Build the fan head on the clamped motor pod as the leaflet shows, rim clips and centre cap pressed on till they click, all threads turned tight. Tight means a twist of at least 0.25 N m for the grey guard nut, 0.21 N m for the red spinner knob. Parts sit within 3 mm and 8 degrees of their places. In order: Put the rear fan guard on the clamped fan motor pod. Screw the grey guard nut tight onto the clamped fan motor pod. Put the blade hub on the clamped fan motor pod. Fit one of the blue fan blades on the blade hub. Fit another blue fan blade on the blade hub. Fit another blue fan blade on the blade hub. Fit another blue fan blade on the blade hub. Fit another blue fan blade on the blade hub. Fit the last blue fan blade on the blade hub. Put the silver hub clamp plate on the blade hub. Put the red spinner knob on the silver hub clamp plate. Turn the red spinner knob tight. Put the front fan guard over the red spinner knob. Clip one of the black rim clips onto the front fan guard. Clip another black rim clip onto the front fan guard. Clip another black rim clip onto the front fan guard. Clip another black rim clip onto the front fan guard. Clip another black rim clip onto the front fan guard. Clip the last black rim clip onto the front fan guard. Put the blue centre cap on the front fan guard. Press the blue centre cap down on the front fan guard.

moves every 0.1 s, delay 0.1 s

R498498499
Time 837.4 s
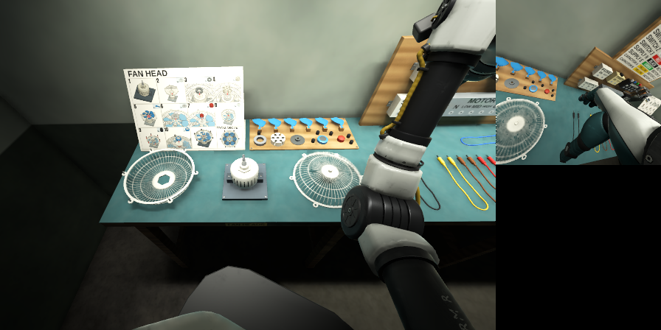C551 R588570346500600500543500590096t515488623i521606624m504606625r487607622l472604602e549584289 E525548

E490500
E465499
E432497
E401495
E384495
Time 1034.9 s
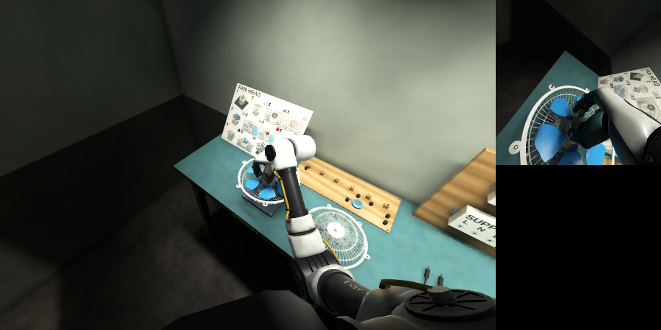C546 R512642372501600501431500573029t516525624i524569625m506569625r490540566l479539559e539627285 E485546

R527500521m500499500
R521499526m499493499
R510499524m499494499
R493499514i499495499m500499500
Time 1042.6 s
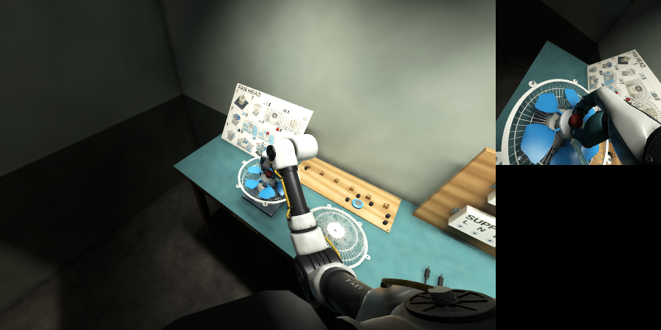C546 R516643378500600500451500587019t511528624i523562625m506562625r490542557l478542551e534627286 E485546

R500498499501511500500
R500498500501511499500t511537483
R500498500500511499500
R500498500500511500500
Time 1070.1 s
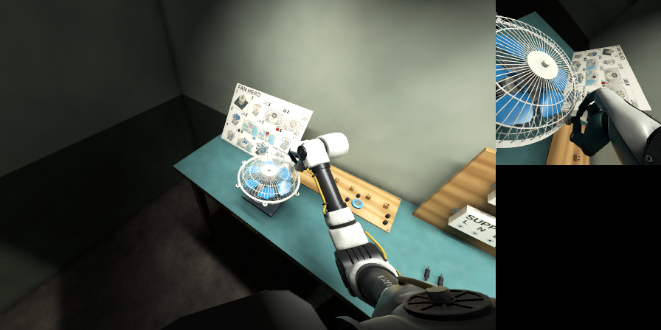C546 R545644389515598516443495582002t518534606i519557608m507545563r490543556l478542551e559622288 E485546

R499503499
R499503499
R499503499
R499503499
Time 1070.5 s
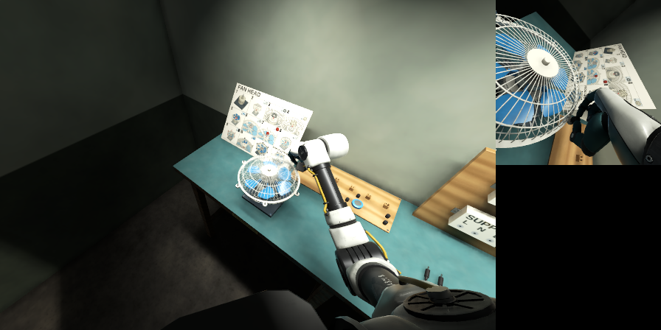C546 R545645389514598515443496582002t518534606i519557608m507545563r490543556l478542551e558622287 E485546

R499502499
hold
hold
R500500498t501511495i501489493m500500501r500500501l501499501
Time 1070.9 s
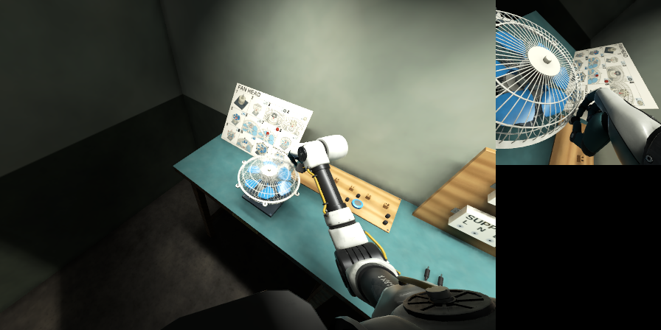C546 R545646389514598515443496582002t518534606i519557608m507545563r490543556l478542551e558623287 E485546

R500502498t502517491i502484489
R501504498t503518490i504483488
R501506498t503519490i504482488
R501508498m500500499r499500499l500501499
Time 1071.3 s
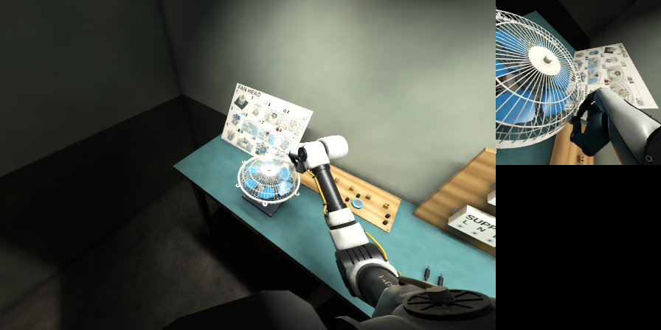C546 R545647389514598516443495582002t518534606i519557608m507545564r490543557l478541552e559623287 E485546

R502511498
R502513498499500500500
R503514498
R500499500499500500500
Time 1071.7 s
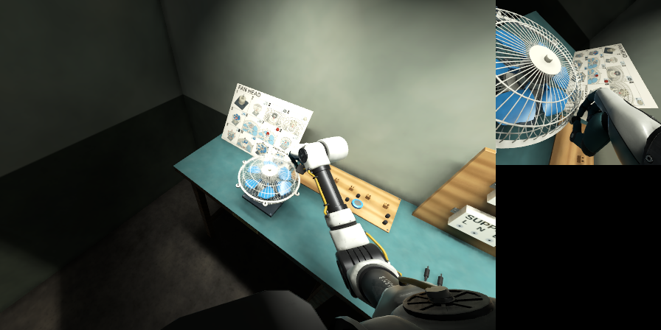C546 R546647390514598517443494582002t518534606i519557608m507545563r490543556l478542551e560623288 E485546

R499499500
Rt502519489r500501500
hold
hold
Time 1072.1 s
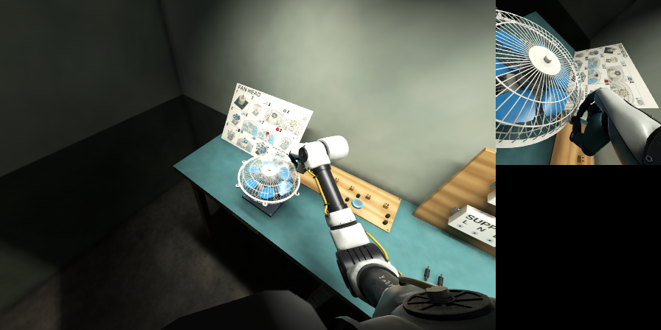C546 R545647389514598516443495582001t518534606i519557608m507545563r490543556l478542551e559623287 E485546

hold
R500500499t501514492i502487492
R500499499t501504498i501496498
Rt500498500i500501500
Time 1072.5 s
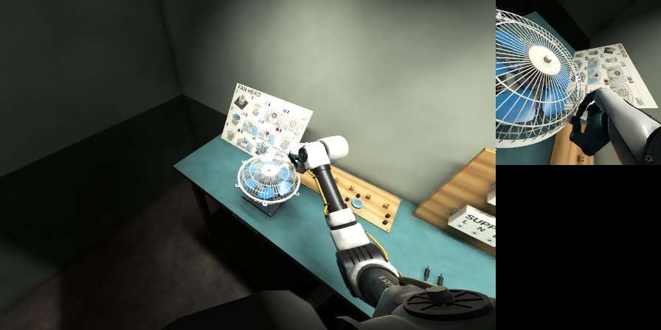C546 R546647389514598516443495582001t519534606i522557608m507545563r490543556l478542551e559623287 E485546

R499498498t499496501i497503500
Rt500494502i499506500m500500501
R499496499t499495500i498508499m500499505r500500503l500500503
R500488500t500499499i499505499m500498507r500498506l501498505
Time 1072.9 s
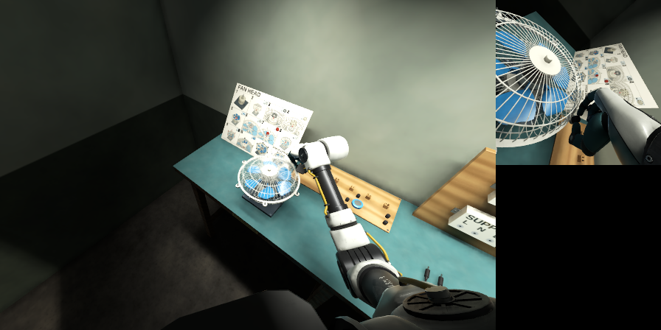C546 R545647389514598516443495582010t518529608i519563608m507544564r490543556l478542551e559623287 E485546

R505480499499499501500i499502500m500498507r501496505l501498506
R523481497498495501500i500499500m500500506r500498505l500499503
R541488494497492501500m500501504r500501503l500500502
R554499491496492500500m500501503r500501503l500500502
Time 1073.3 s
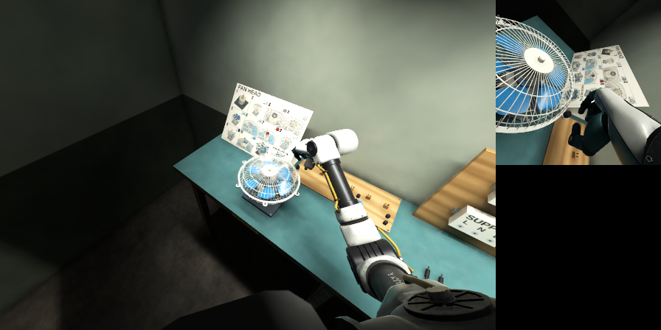C546 R554641388512598514438496578009t518529606i518564608m507543573r490541563l478540557e570617288 E485546

R557509489496494499500r500500502
R556516488496495498500
R554520488497496498500r500499501l500499501
R553522488498497498500
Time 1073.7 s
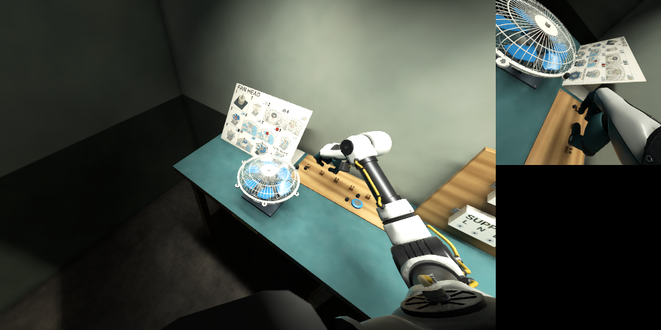C546 R577647383513599510432502573009t518530606i518564608m507544574r490540565l478540559e587608283 E485546

R553524487498498498500
R552525486l501500500
R551526486501499499500
R547529486503499499500
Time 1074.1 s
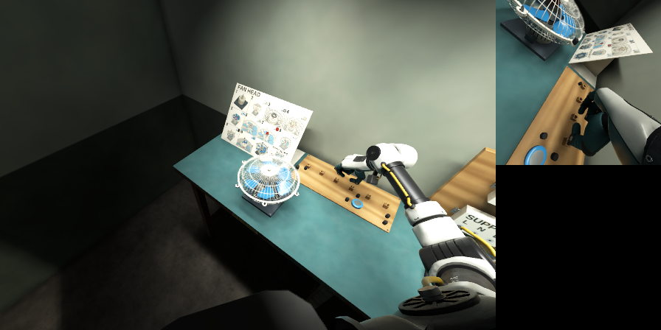C546 R598658378515599509431504572009t518530606i518564608m507544574r490540566l479539559e595601280 E485546

R540530487504499499500
R525525491504499499500
R512519495
R503511498
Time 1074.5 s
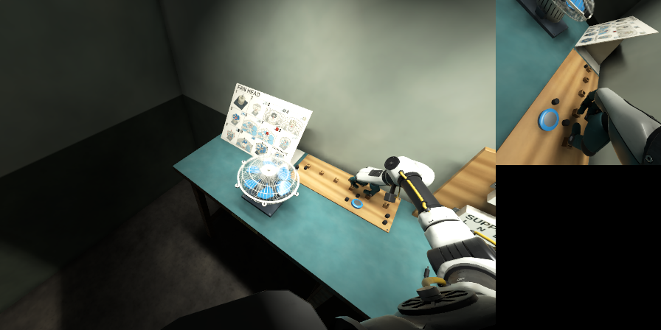C546 R610669375515598514430501571009t518530606i518564608m507544574r490540566l479539559e595601280 E485546

R500505498501500500500
hold
hold
hold
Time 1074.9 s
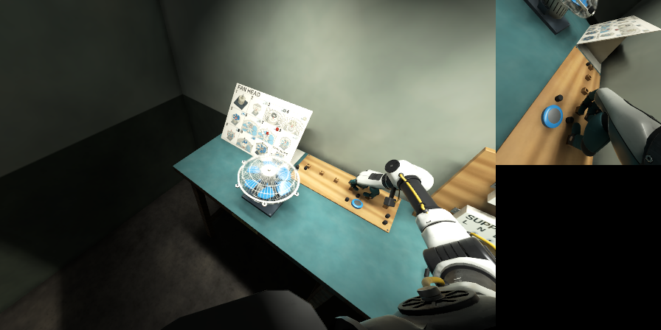C546 R611671375515598514430500571009t518530606i518564608m507544574r490540566l479539559e595602280 E485546

hold
hold
hold
R499498499
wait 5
R498498499
hold
hold
hold
R499502500
R498506500
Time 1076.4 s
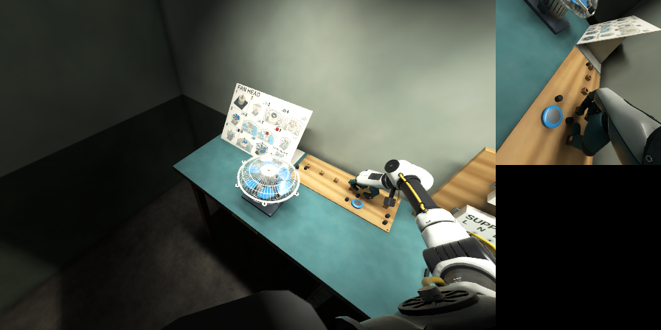C546 R611671375515598514430500571009t518530606i518564608m507544574r490540566l479539559e594602281 E485546

R498509500
R499509499
R498508499
R498505499
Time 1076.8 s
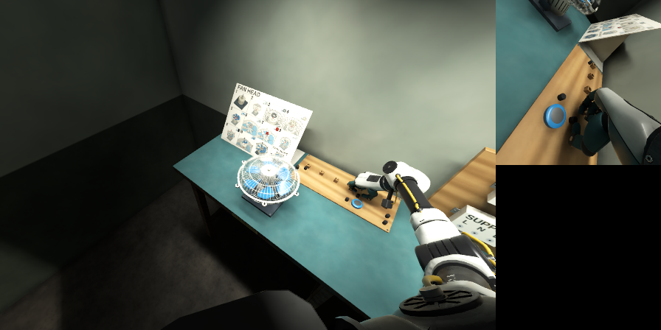C546 R611675375515598514430500571009t518530606i518564608m507544574r490540566l479539559e591604283 E485546

hold
hold
hold
Rt499505500i500495500
hold
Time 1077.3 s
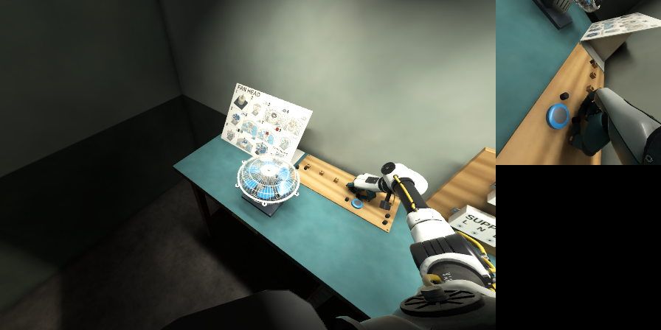C546 R611677375515598514430500571009t518530606i518564608m507544574r490540566l479539559e591604283 E485546

Ri500495500
Rt500502500i500495500
Ri500495500
Rt500499499i500499499
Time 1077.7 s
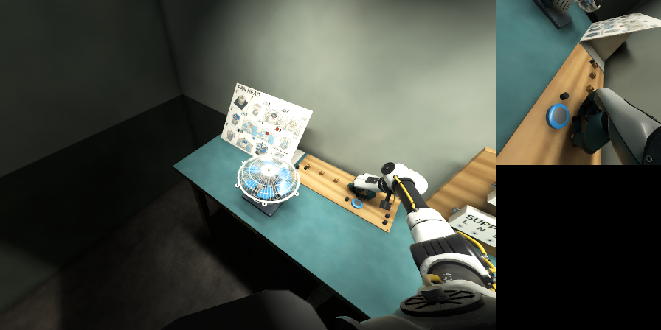C546 R611677375515598514430500571002t517534607i518558608m507544574r490540566l479539559e591604283 E485546

Rt501502497i501497497m500500498r500501498l500500498
Rt501504497i501496497m500500497r500500497
Rm500500497r500500497l501500497
Rt500505498i501494497m500500497r500500497
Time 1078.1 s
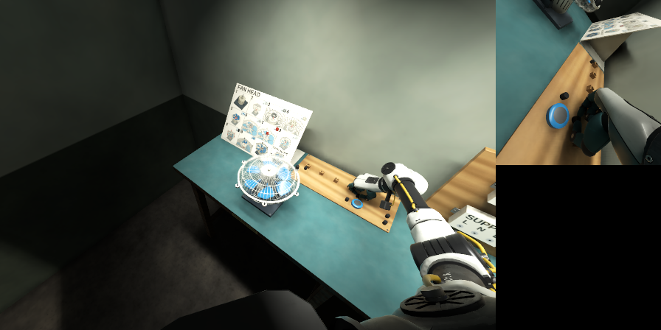C546 R611677375515598514430500571001t518534605i519558608m507544572r490540564l479539557e591604283 E485546

Rm500500497r500500497l501501498
Ri501493497m500500497r500500497l500500498
Rm500500497r500500497l500500498
R499496499
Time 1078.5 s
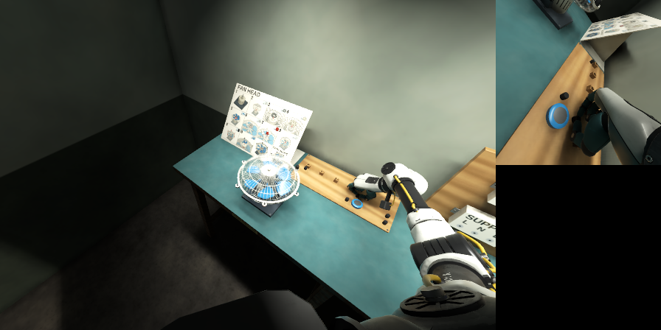C546 R611677375515598514430500571001t518534606i518558608m507544568r490540560l479540555e591604283 E485546

R498486499m500500497r500501497l500501498
R494473500499499500500
R482462504497497500500m500500497l500501498
R468459509496495500500
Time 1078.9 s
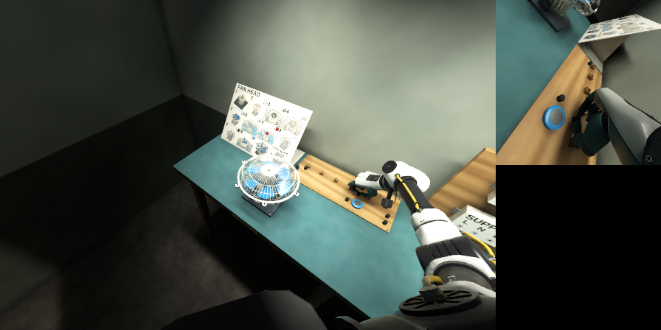C546 R609670375515598514429501570001t518534606i518558608m507544565r490541557l479541552e594602281 E485546

R456460515497494501500m500501498r499501499l500501499
R450465519499494502500
R447469522501494502500
R447472522502494503500t500505498r500502499
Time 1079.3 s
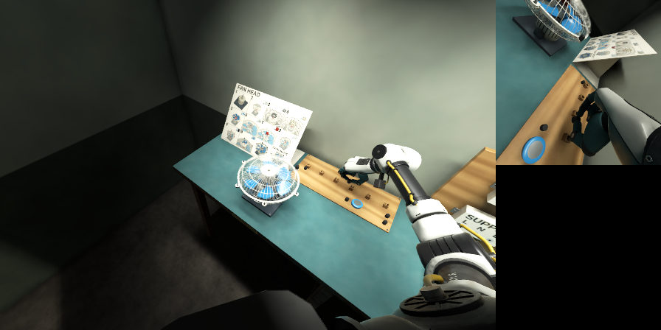C546 R592655382513598512423502564002t518534606i518557608m507545563r490542556l478542551e590604286 E485546

R446473522503495503500
R445474521503495504500
R444476520503495504500
R443478520504495504500
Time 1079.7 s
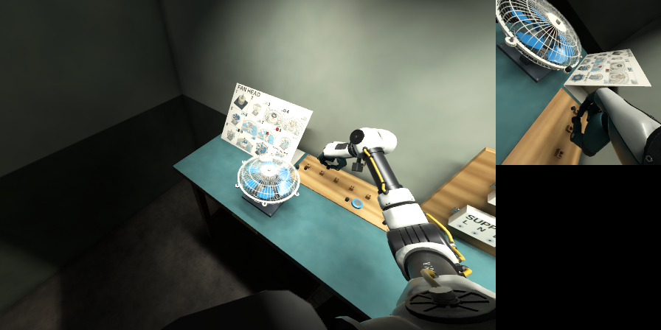C546 R570645392507598516419496558002t518534606i518557608m507545563r490543556l478542551e577607294 E485546

R442481519504495503500
R441483517503495503500
R440487516502495502500
R440491516502495501500
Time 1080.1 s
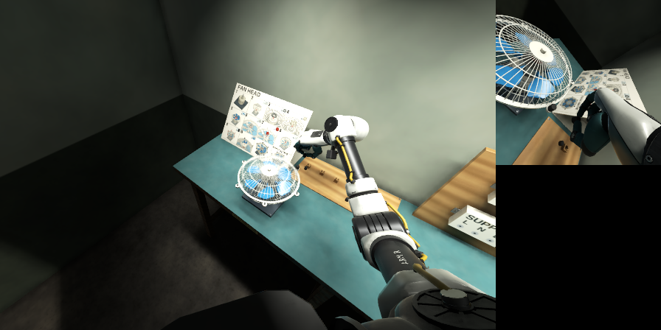C546 R546638400501598521415490552002t518534606i518557608m507545563r490543556l478542551e560609303 E485546

R441498516501494498500
R447504515500494496500
R462509511500495495500
R480511506500496495500
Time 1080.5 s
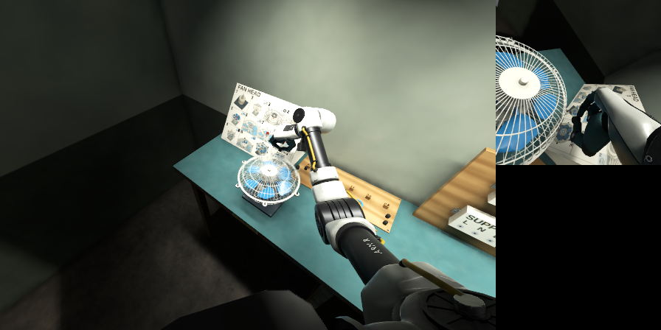C546 R524639407502598521411492545002t518534606i518557608m507545563r490543556l478542551e542606311 E485546

R493509502
R497504500
R500501499500500499500
R499499498
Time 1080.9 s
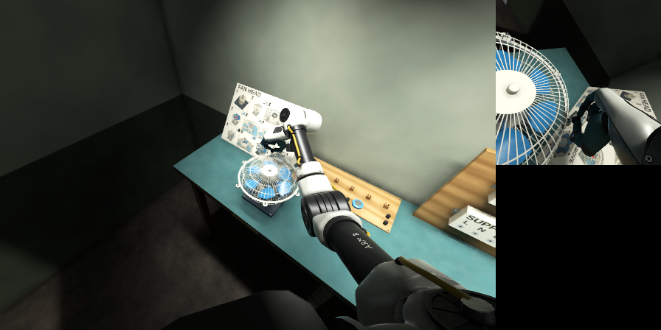C546 R521643408505598521410495542002t518534606i518557608m507545563r490543556l478542551e539605312 E485546

hold
hold
hold
hold
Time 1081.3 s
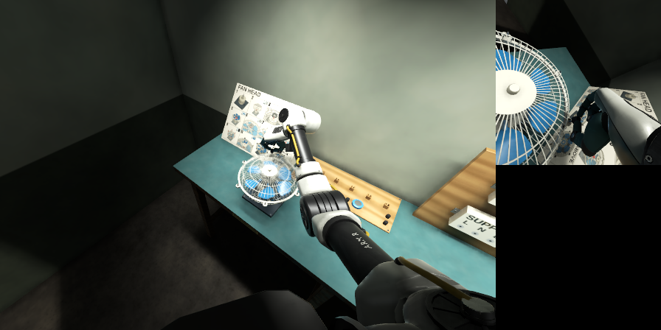C546 R521643408506598521409496542002t518534606i518557608m507545563r490543556l478542551e539605312 E485546

R500498499
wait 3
R499499499499500500500
R500501500497500500500
R500502500
R500502500
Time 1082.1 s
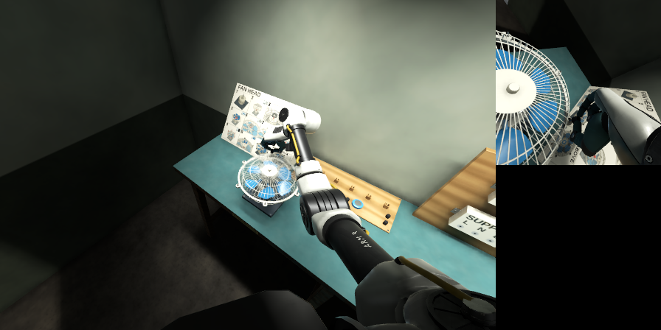C546 R521643409506598519409497542002t518534606i518557608m507545563r490543556l478542551e538603313 E485546

R499503498
R499503498
R499503498
R499503499
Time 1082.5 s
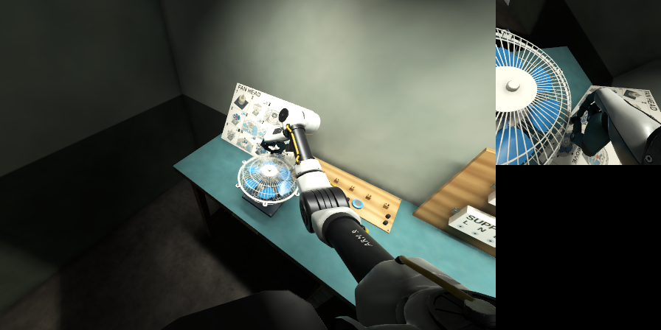C546 R521645409506598518410497542002t518534606i518557608m507545563r490543556l478542551e538603313 E485546

R499502499
hold
hold
hold
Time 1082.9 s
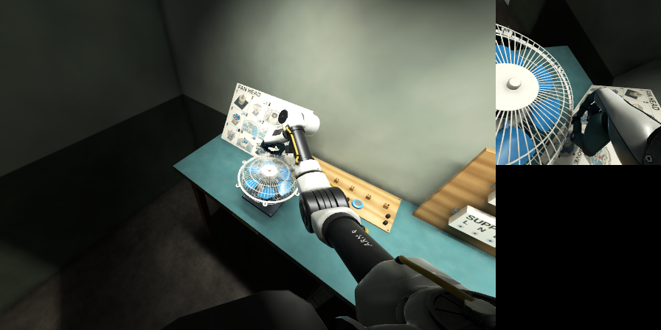C546 R521646409506598518409497542002t518534606i518557608m507545563r490543556l478542551e538603313 E485546

hold
R500499498
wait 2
R500501499t501509496i503489493m500500501r500500501
R500502499t501512494i503486491
R501504498t502514493i502485489
